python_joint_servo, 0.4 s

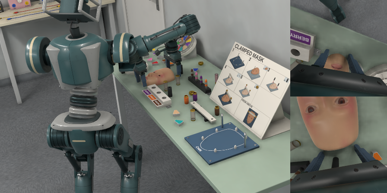R joints -50 115 27 108 -81 61 -97, 404 -380 19, 1 0 -100, 77 64 1, 96. L joints 79 -23 -94 83 -105 86 -125, 274 -220 22, 6 -8 -99, 78 63 0, 60. Torso joints 315. Base. Camera -1713 -684 1024, 86 20 -47, 17 -98 -11
right.servo_j([-0.866, 2.011, 0.472, 1.893, -1.422, 1.064, -1.696])
right.gripper.move(0.096)
left.servo_j([1.381, -0.394, -1.637, 1.445, -1.830, 1.493, -2.185])
left.gripper.move(0.060)
torso.move(0.315)
base.move(0.000, 0.000, 0.000)

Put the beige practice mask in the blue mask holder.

right.servo_j([-0.894, 2.020, 0.468, 1.889, -1.432, 1.035, -1.691])
left.servo_j([1.366, -0.398, -1.658, 1.428, -1.840, 1.473, -2.193])
